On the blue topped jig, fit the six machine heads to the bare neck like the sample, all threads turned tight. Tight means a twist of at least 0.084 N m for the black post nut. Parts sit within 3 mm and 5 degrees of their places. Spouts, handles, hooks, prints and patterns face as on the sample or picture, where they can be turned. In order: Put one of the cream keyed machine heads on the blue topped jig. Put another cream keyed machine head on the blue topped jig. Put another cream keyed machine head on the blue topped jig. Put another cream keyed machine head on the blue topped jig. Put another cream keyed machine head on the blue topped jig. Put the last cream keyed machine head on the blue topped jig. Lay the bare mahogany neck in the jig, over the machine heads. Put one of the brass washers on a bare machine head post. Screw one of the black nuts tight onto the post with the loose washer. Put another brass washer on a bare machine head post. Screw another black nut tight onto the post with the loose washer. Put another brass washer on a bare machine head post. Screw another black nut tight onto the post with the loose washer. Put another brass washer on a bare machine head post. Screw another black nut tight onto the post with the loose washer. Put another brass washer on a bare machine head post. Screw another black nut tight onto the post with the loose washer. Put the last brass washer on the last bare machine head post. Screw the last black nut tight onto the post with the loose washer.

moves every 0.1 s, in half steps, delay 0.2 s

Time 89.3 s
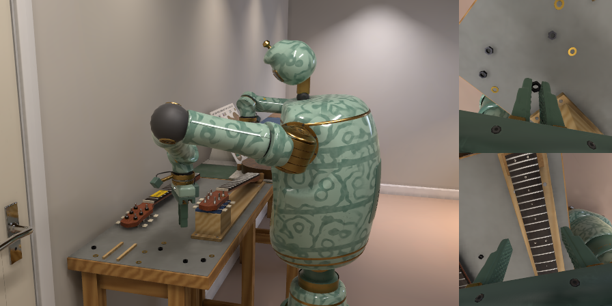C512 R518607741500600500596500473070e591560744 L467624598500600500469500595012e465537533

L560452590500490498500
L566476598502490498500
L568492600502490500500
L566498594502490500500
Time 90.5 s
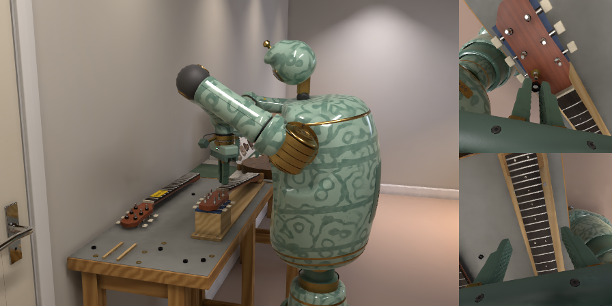C512 R518607741500600500596500473070e591560744 L496607640500600499454500589012e475520578

hold
L498500498
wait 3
L500506500
L500514500
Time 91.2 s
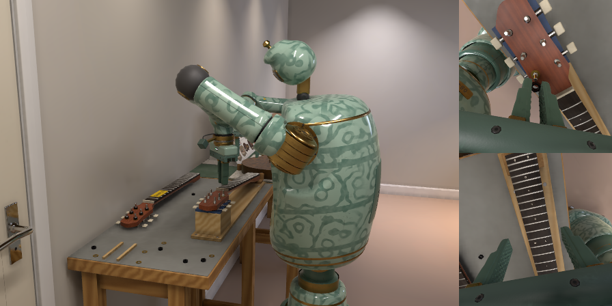C512 R518607741500600500596500473070e591560744 L495607640500600499454500589012e475520578

L502526500
L502532500
L502532500
L500526498
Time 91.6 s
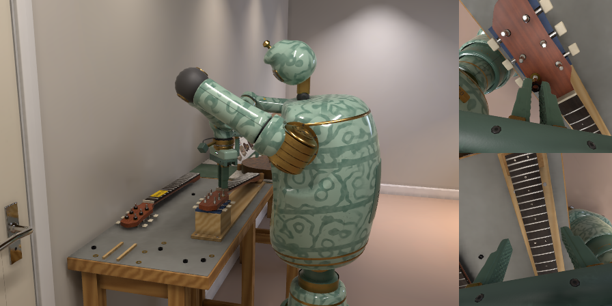C512 R518607741500600500596500473070e591560744 L495611640500600499455501589012e474521579

L500518498
L500510500
hold
L500502498500506500500
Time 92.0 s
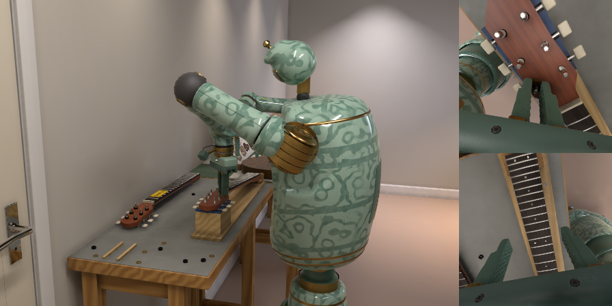C512 R518607741500600500596500473070e591560744 L495616640500600500454500589012e473525581

L500502498500544500500e484526492
L500502498500586500500
L500502498500604500500
L500502498498606500500
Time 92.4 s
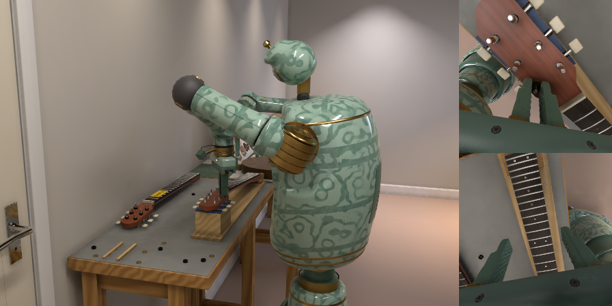C512 R518607742500600500596500473070e591560744 L495616640500600500476500597012e472527581

L500502498498608500500
L500502498498608500500e480552490
L500502498500608500500
L500504496500608500500
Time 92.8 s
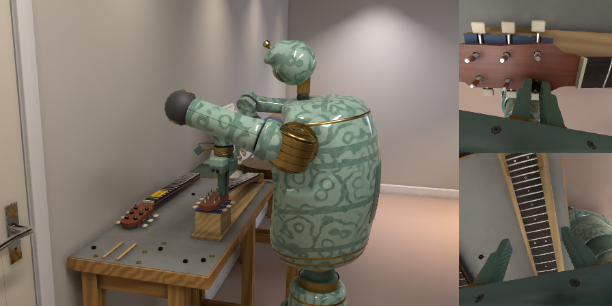C512 R518607742500600500596500473070e591560744 L495616640500600499554501584012e467536578

L500504496498608500500
L500504496498608500500
L500504496498608500500e492552496
L500504496498608500500
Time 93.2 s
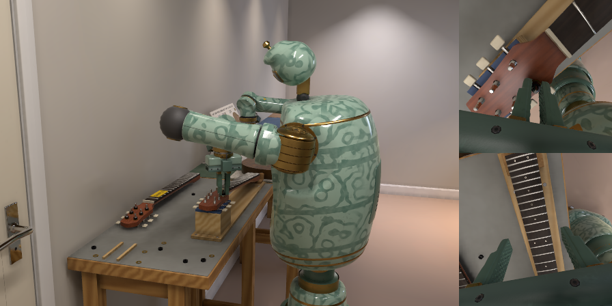C512 R518607742500600500596500473070e591561744 L495616640500600500598500518012e464546576

L498504496498608500500
L498504496498608500500
L498504494498608502500e500548498
L498504494500608502500
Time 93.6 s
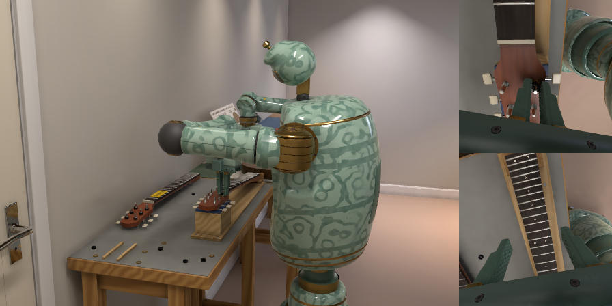C512 R518607742500600500596500473070e591561744 L496616640500600500581499441012e462556575

L498504494498608500500
L498506494498608500500e504544500
L498506494498608500500e506550502
R500498498 L498506494498608500500
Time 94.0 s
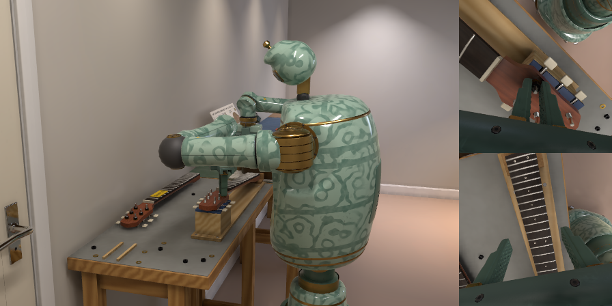C512 R518607742500600500596500473070e591560744 L496616640500600500512500401012e463566575

L498506494498608500500e510546504
L498506494498608500500
L498506494498608500500e514544504
L498506494498606500500
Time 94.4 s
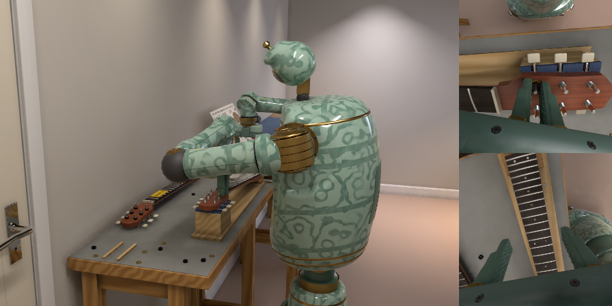C512 R518607742500600500596500473070e591561744 L496616640500600500436500423012e464576576

L498506494498608500500e508522502
L498506494498608500500e502508500
L498506494498608500500e502504500
L498506494498608500500e500500500
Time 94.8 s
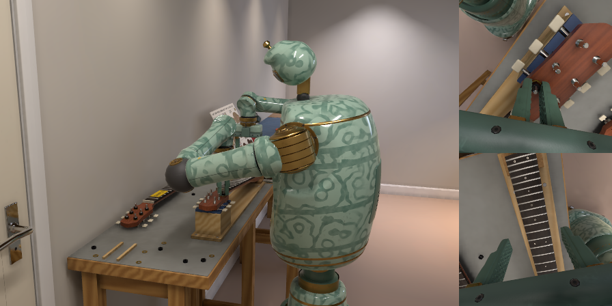C512 R518607742500600500596500473070e591561744 L496616640500600500400500494012e467583576

L498506494498608500500
L498506494498608500500
L498508494496608500500
L498508494496600500500
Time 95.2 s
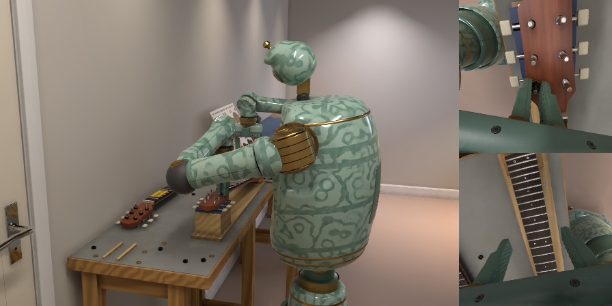C512 R518607742500600500596500473070e591561744 L495616640500600500427500568012e467584577

L498508494498562500500
L498506494498524500500
hold
hold
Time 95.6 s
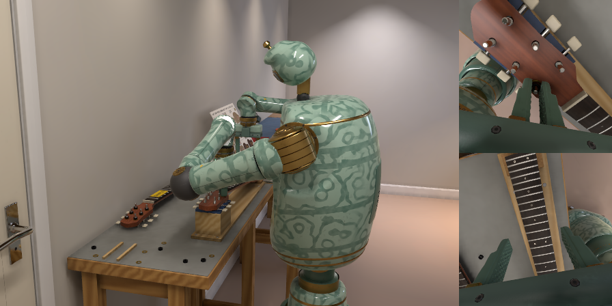C512 R518607742500600500596500473070e591561744 L495616641500600500476500597012e469589578

L500506496498496500510
L500506496498490500508
L500500498498476500500e500498500
L500498500500458500500
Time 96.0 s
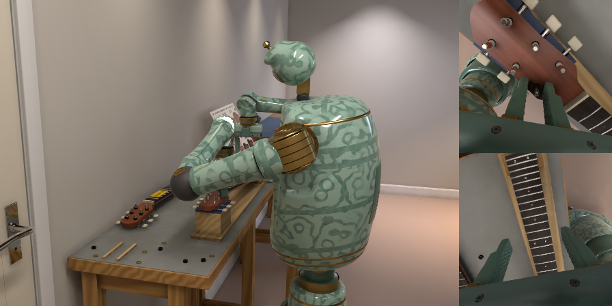C512 R518607741500600500596500473070e591561744 L495617640500600500475500597021e470589578

L502498500500432500500
L500498498500410500500
L500498500500400500500
L500498500500400502500e486466494
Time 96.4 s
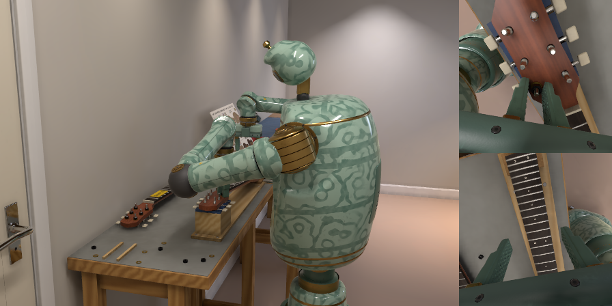C512 R518607741500600500596500473070e591561744 L495617640500600499438501579020e469587577

L500498500502400502500
L500498500502400500500
L500498498500400500500
L500500498500400500500e492464496
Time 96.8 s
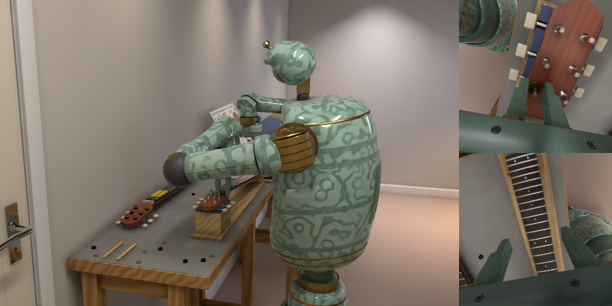C512 R518607741500600500596500473070e591561744 L495617640500600499401500513020e465579576

L502498500502400500500
L502498500502400500500
L500498500500400500500
L500498500500400500500e498462502
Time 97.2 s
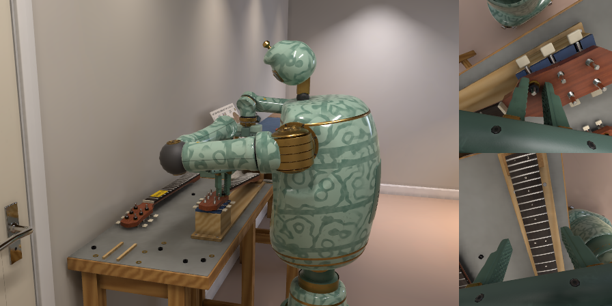C512 R518607741500600500596500473070e591560744 L495617640500600500420500441020e463570575

L502498500500400500500
L502500500500400500500
L500500500500400500500
L500498500502400500500
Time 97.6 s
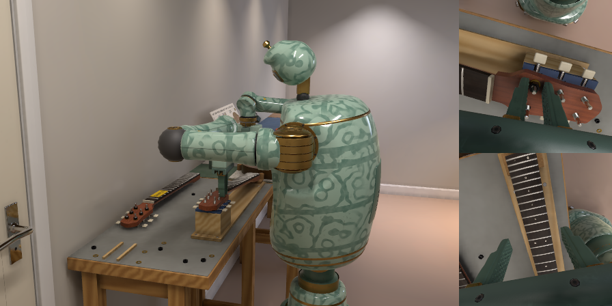C512 R518607741500600500596500473070e591560744 L495617640500600499484499401020e463561575

L500498500502400500500e502466500
L502498498500400500500
L502498498500400498500
L500498500500400498500
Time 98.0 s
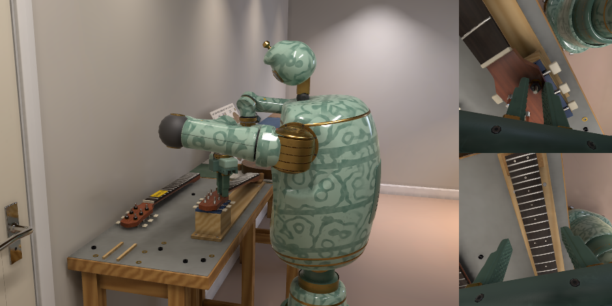C512 R518607741500600500596500473070e591561744 L495617640500600500557500418020e463552576

L500498500500400500500
L502498500500400500500
L502500500500400500500
L500500498500402500500
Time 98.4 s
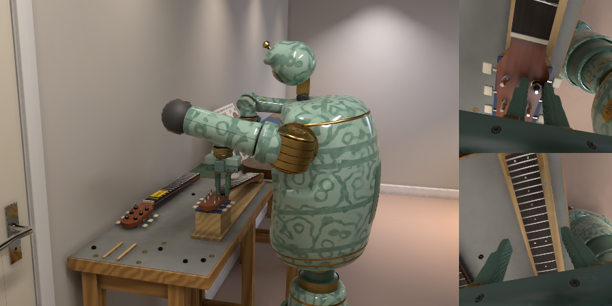C512 R518607741500600500596500473070e591561744 L495617640500600499598500481020e465542577

L500498498500410500500
L502498500500422500480
L502498500502442500500
L500498500502466500500
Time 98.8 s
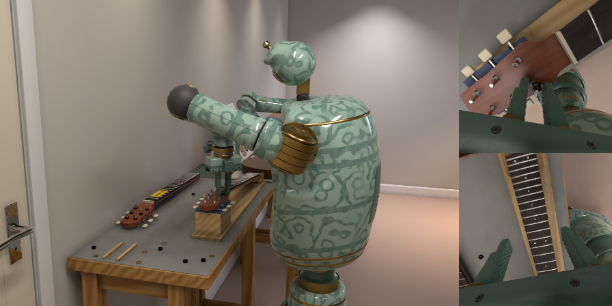C512 R518607741500600500596500473070e591561744 L495617640500600499587501550020e469533579

L500498500500484498500
hold
hold
hold
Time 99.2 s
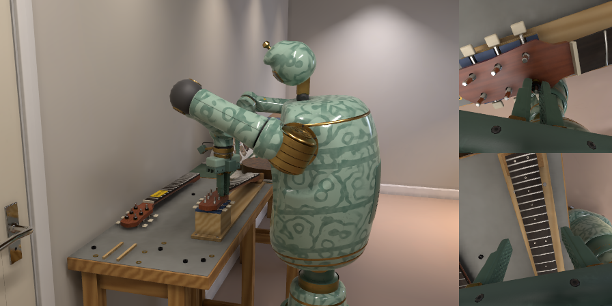C512 R518607741500600500596500473070e591561744 L495617640500600499573500569012e470529580

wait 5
L502498500500526502500
L500498500500558502500
L500498498500582500500
L500498498500598500500
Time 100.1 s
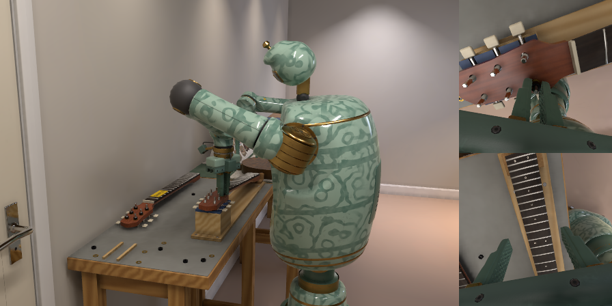C512 R518607741500600500596500473070e591561744 L495617640500600499578501563012e470530580

L500500498500606500500e478554486
L500500500500608500500
L500500498500606500500
L500500498500606500500
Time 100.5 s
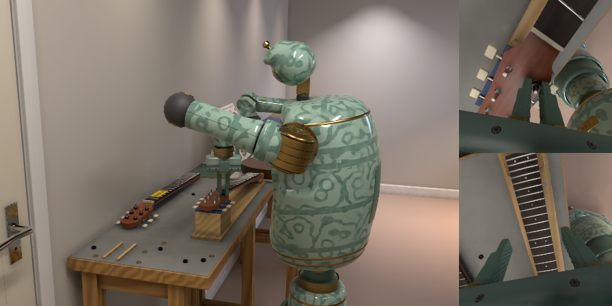C512 R518607742500600500596500473070e591561744 L495617640500600499600500496012e466540578

L500500498498606500500
L500500498498608500500
L502500498500608500500
L502500498500608500500e496548496
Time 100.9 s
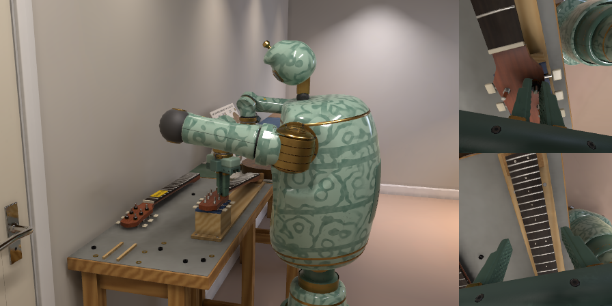C512 R518607742500600500596500473070e591560744 L495617640500600499565499424012e463549576

L502502498500608500500
L500502498498606500500
L500502496498606500500
L500502496500608500500e502548500
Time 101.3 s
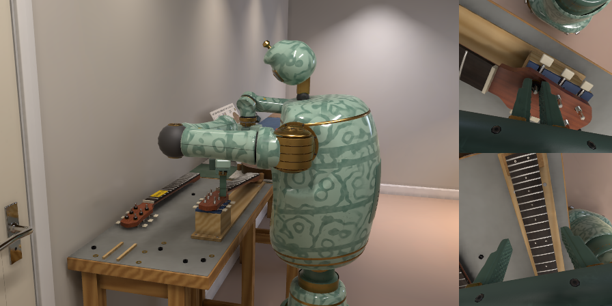C512 R518607742500600500596500473070e591560744 L495617640500600500488500401012e463559575

L500502496500608500500
L500502496498606500500
L500502496498606500500e510544504
L500502496498608500500
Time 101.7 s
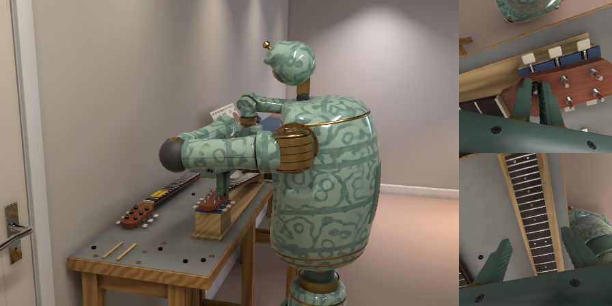C512 R518607742500600500596500473070e591561744 L495617641500600500419500441012e463569575

L500504494498608500500
L500504494498608500500e512542504
L500504496498608500500
L500504496498608500500
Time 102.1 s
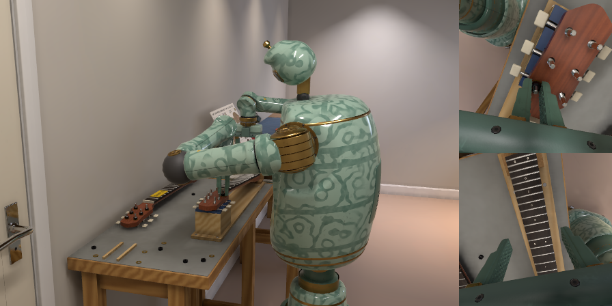C512 R518607742500600500596500473070e591560744 L496617641500600500402500518012e465578576

L500504496498608500500e518540506
L500504496498600500500
L500504496498562500500
hold
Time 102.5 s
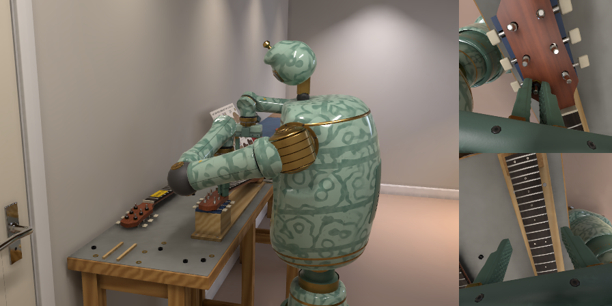C512 R518607742500600500596500473070e591560744 L496617641500600500447500585012e468587578

hold
hold
L500504496498496498510
L500502496498490498508
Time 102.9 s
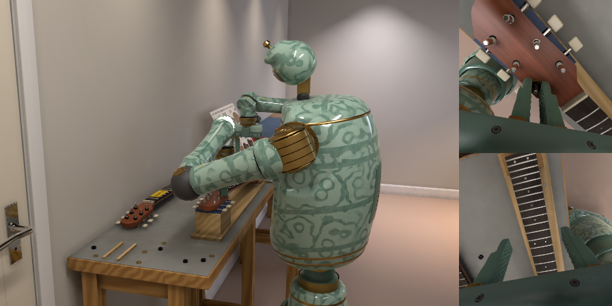C512 R518607742500600500596500473070e591560744 L496617641499600500472500596012e470589578

L502500498500474500500
L502498500500456502500
L502498500500430500500e490478498
L500498500500408500500
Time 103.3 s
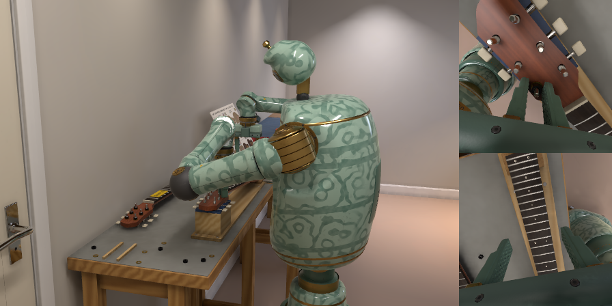C512 R518607741500600500596500473070e591560744 L495617640500600500463500593020e469588578

L500500500500398500500
L500498500500396500500e486464494
L500498500500396500500
L500498500502398502500
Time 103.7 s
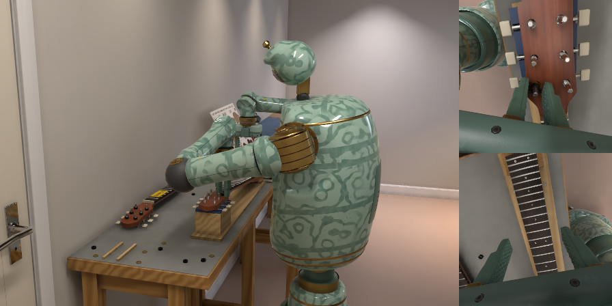C512 R518607741500600500596500473070e591560744 L496617640500600499415500552020e466581577

L500498500502398502500e490462496
L502498498500396500500
L502498498500396500500
L500498500500396500500
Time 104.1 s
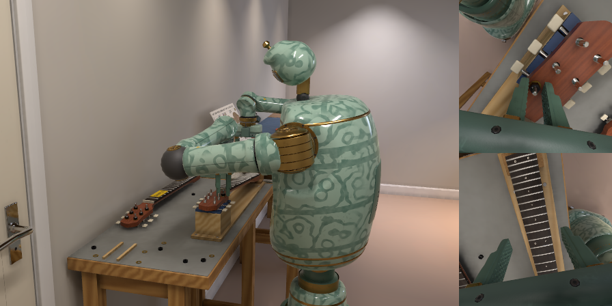C512 R518607741500600500596500473070e591561744 L495617640499600499403499476020e464573576

L500498500502396500500e498464498
L500498500502398500500
L502498498500398500500
L502500498500396500500
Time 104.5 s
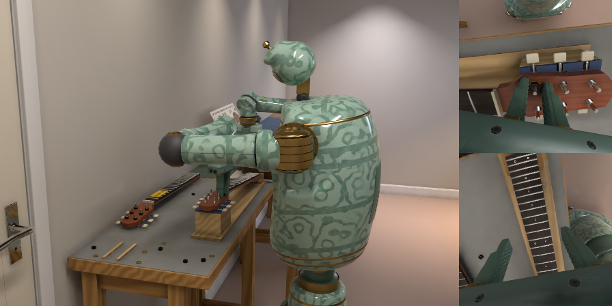C512 R518607742500600500596500473070e591560744 L495617640500600499450499413020e463563576

L500498500500396500500
L500498500500396500500e502464502
L502498500500396500500
L502498500502400500500
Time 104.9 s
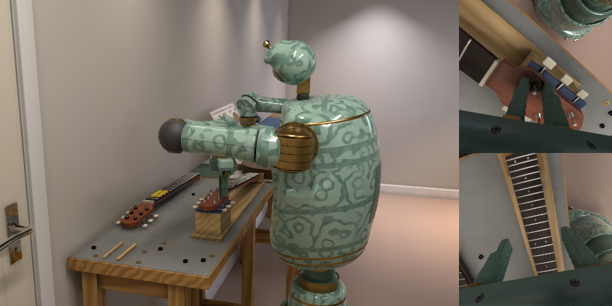C512 R518607741500600500596500473070e591560744 L495617640500600499526499404020e463554576

L500498500502408500500
L500500498500422498480
L500500498500444498500
L502498500500470500500
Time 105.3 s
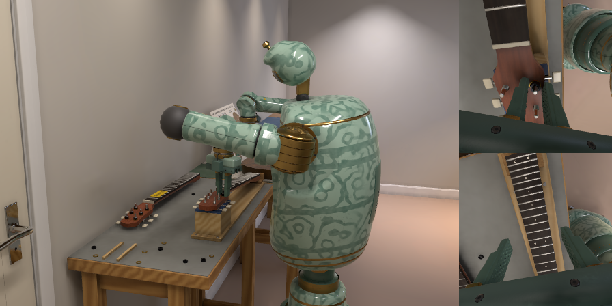C512 R518607741500600500596500473070e591561744 L495617640499600500586500448020e464545577

L502500500500510500500
L500500500500548500500
L500500500500578500500
L500500500500596500500
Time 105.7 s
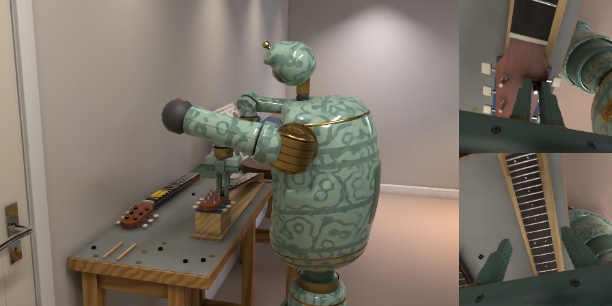C512 R518607741500600500596500473070e591561744 L495617640500600499595500468012e465543577

L500500498500602500500
L502502498500604500500e492550492
L502502500500604500500
L502502498500602500500
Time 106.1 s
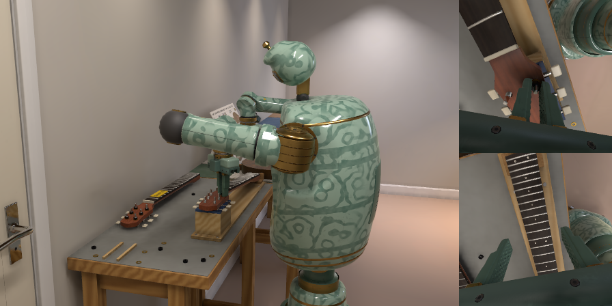C512 R518607741500600500596500473070e591561744 L495617640500600499554499416012e463550576

L502502498500602500500
L502502498498602500500e500546500
L502502498498602500500
L502502498498604498500
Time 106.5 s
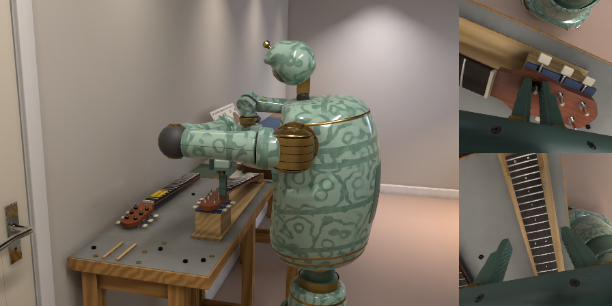C512 R518607742500600500596500473070e591560744 L495617640500600500478500403012e462560575

L500502496498604500500
L500502496498602500500e508546502
L500504496498602500500
L500504496498604500500
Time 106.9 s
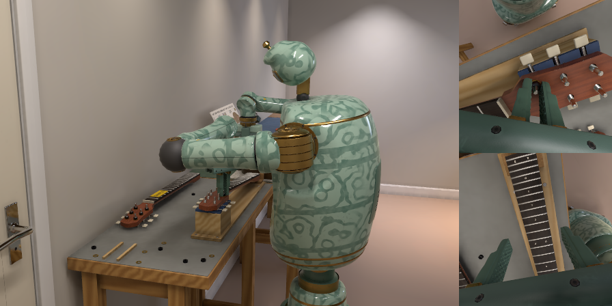C512 R518607742500600500596500473070e591561744 L496617641500600500415500447012e463569576

L500504496498604500500
L500504496498604500500e512544504
L500504496498602500500
L498504496498602500500
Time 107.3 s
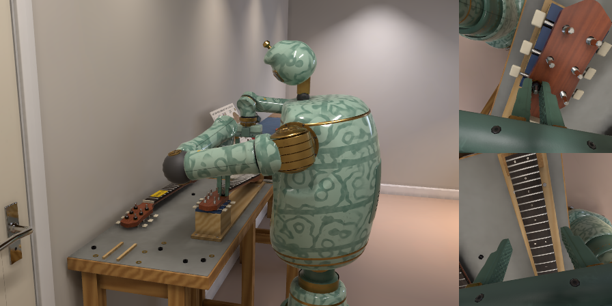C512 R518607742500600500596500473070e591560744 L496617641500600500403500523012e465578576

L498504496498604500500
L498504496498596500500e518538504
L498504496498558500500
L498504496498520500500
